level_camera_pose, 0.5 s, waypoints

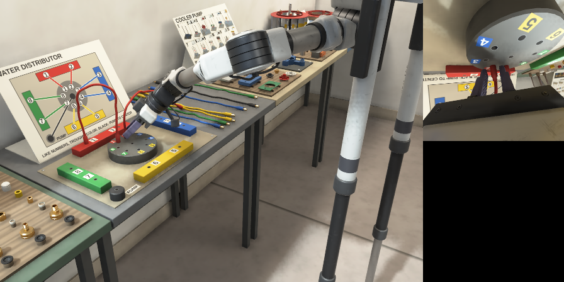R -271 585 1165, -71 71 0, 0 0 -100, 26. Base. Camera 641, -1 47 88, 100 2 0
R432646541429571500500500400026 B500500500

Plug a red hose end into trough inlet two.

R444638546433574497506502400026
